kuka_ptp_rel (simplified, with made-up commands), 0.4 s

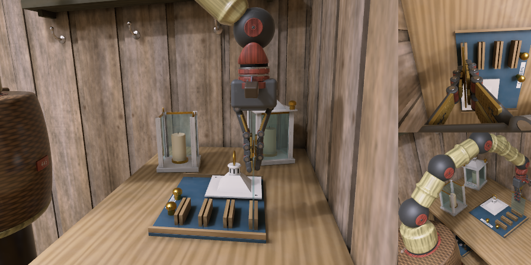R joints 11 48 21 63 0 47 -91, 746 -144 147, 0 0 -100, -98 18 0, 2. Torso joints 411. Base. Camera 636 -793 365, -1 97 -22, 100 0 -4

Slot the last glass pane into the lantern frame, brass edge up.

PTP_REL {A1 -1.21, A2 -6.62, A3 -0.25, A4 4.03, A5 0.02, A6 2.80, A7 7.04}
GRIP(0.0)
